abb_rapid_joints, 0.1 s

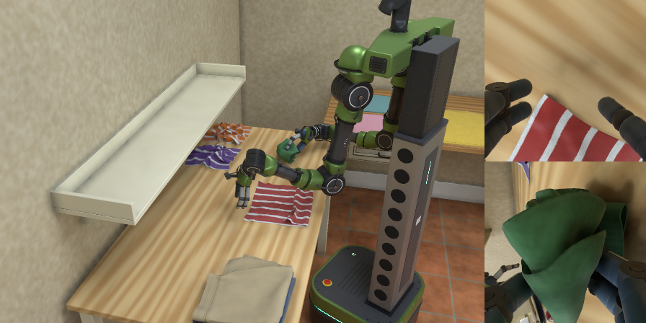R joints -2 -4 89 106 -75 80, 491 15 50, 24 87 -44, -12 -42 -90, 9, tips 0 -15 147, 12 11 147, -12 10 147. L joints 57 3 118 43 -106 99, 373 528 86, 14 18 -97, 80 -61 0, 60, tips 0 39 145, 12 -38 146, -12 -38 146. Torso joints 588. Base. Camera -659 1669 1182, 57 -64 -51, -76 -65 -2
T_ROB_R: MoveAbsJ [-1.9,-4.1,88.8,106.4,-74.6,80.3], vmax, fine, tool0;
T_ROB_R: g_MoveTo 9.0;
T_ROB_R: Set_thumb [0.0,-15.4,146.7];
T_ROB_R: Set_index [11.5,11.1,147.0];
T_ROB_R: Set_middle [-11.5,10.2,147.4];
T_ROB_L: MoveAbsJ [56.6,3.2,118.3,43.1,-105.9,99.4], vmax, fine, tool0;
T_ROB_L: g_MoveTo 60.0;
T_ROB_L: Set_thumb [0.0,39.0,145.3];
T_ROB_L: Set_index [11.5,-38.0,146.2];
T_ROB_L: Set_middle [-11.5,-38.2,146.1];
Set_torso [588.1];
Set_base [0.0,0.0,0.0];

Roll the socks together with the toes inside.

T_ROB_R: MoveAbsJ [-3.3,-3.9,90.0,102.2,-72.3,82.6], vmax, fine, tool0;
T_ROB_R: g_MoveTo 0.0;
T_ROB_R: Set_thumb [0.0,-0.4,140.4];
T_ROB_R: Set_index [11.5,0.8,143.0];
T_ROB_R: Set_middle [-11.5,-0.5,143.1];
T_ROB_L: g_MoveTo 60.4;
T_ROB_L: Set_thumb [0.0,39.5,145.3];
T_ROB_L: Set_index [11.5,-38.2,146.2];
T_ROB_L: Set_middle [-11.5,-38.5,146.1];
Set_base [0.1,-0.1,0.0];
